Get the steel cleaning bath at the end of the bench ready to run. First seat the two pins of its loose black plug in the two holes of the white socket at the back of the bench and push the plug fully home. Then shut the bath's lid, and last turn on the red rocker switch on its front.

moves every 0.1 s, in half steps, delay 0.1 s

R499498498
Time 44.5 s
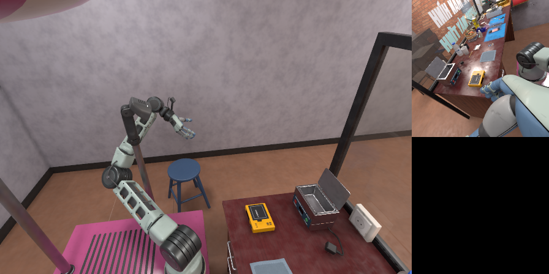C532 R475637483581549534517535408081t513490603i518589604m503590605r489590602l476588586e379682441

hold
Ri501500500r500491501l500498501
Rm501500500r500464495l502480506
Ri502500500m502500500r502446473l505455497
Rr502457456l506449473
Rl503468461
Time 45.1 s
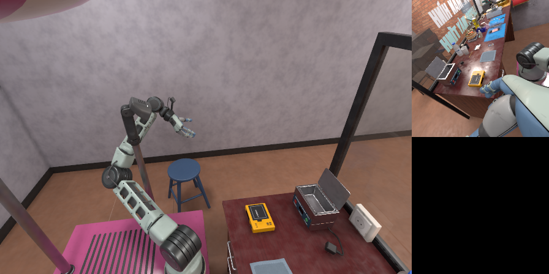C532 R475637483581549534517535408081t513490603i519589604m505590605r490542587l479553589e379682441

Rl502490471
Rl501500488
Rr500500496l501500495
R483496498500496500500r500501497
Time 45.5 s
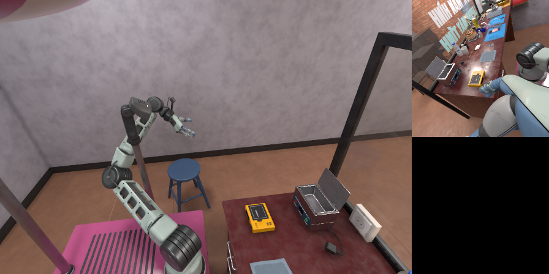C532 R475637483581549534517535408081t513489603i520589604m505590605r491533559l482533553e379682441

R459490499503492501500r500501497
R431482498504486503500l500500499
R409474498505480504500
R398468499505476506500
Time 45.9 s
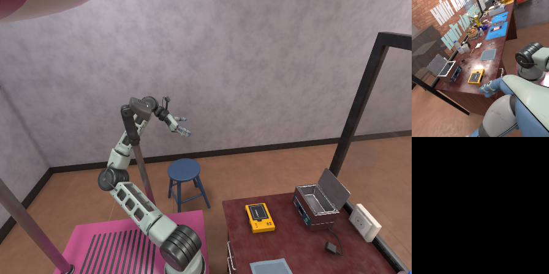C532 R464635483577549541524537410081t513489603i520589604m505590605r491534556l482533550e372681433

R395466498507476505500
R397464497506476503500
R397462497506474503500e477480447
R402460497507474505500
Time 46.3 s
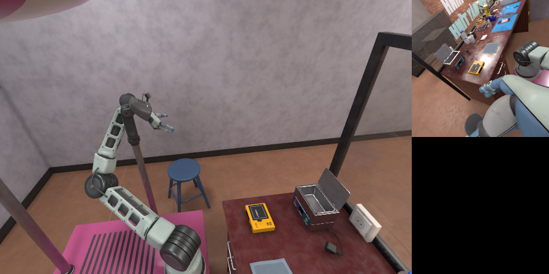C532 R441627484566549556539542418081t513489603i520589604m505590605r491534556l482533550e366676420

R402456497507474505500
R403452496507474505500e490442424
R405448496510472506500e496436423
R409440494510470506500
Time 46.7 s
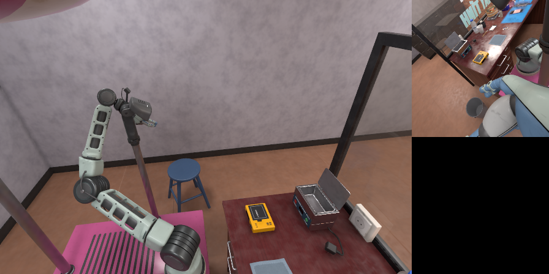C532 R418617484552548571552548429081t513489603i520589604m505590605r491534556l482533550e364665405

R414438495510472506500
R419432493513470507500
R421424492514468506500e526428441
R432418491514468506500e535422446
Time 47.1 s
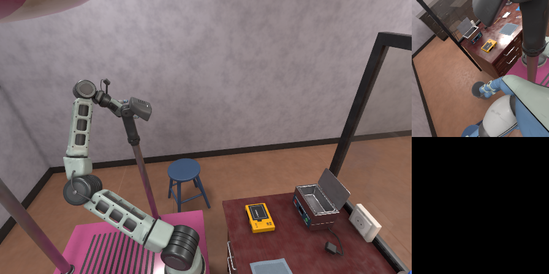C532 R399603483532543584564556447081t513489603i520589604m505590605r491534556l482533550e368653395

R443410489515468508500
R456404489518468509500
R469396489519468510500
R487396489521472509500
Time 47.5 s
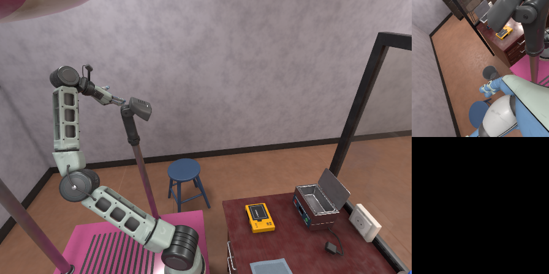C532 R387583481509533594570565470081t513489603i520589604m505590605r491534556l482533550e378637389

R505394488522474511500
R520396487522476511500
R539400489522478511500
R552406491524482512500
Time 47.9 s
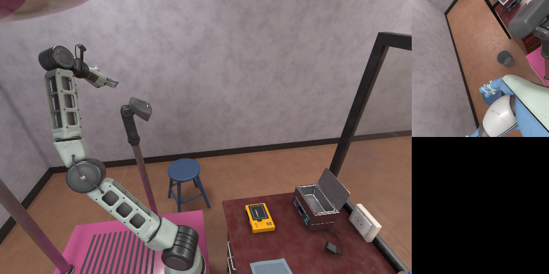C532 R388559479489518598568573494081t513489603i520589604m505590605r491534556l482533550e392623387

R563410492524484515500
R571420494523486513500
R581426496521490514500
R587434497522494516500
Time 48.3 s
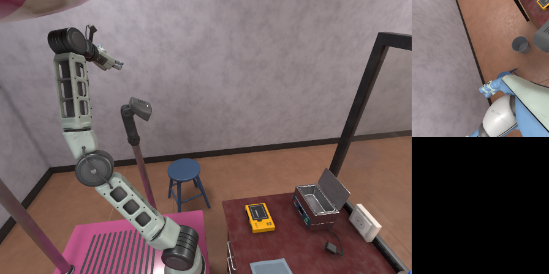C532 R402540477477500597560579514081t513489603i520589604m505590605r491534556l482533550e403615384

R594442498522494516500e532480497
R595450500520496517500e525486500
R601456503521498518500
R602464505521500518500
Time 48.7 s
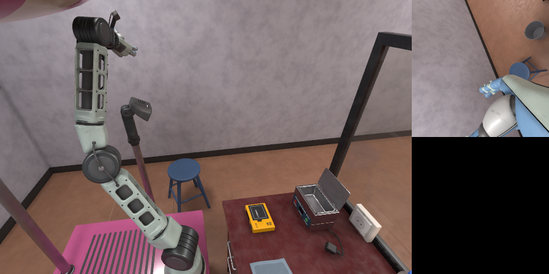C532 R423527477475482595549583529081t513489603i520589604m505590605r491534556l482533550e411610384

R602472505521500518500
R606478508519502519500
R605486511519502519500e519494510
R605494515520502521500e510500528
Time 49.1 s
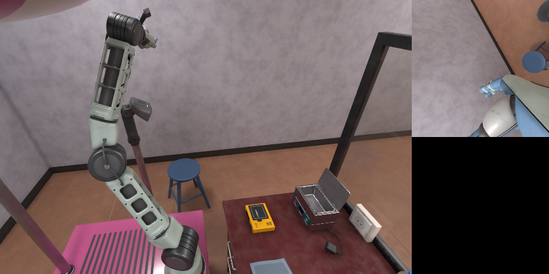C532 R447521479479464591537583541081t513489603i520589604m505590605r491534556l482533550e416608384

R606500517519504524500e508504541
R607506519519506524500e511504537
R605512519519504524500e511504537
R601518521519504524500
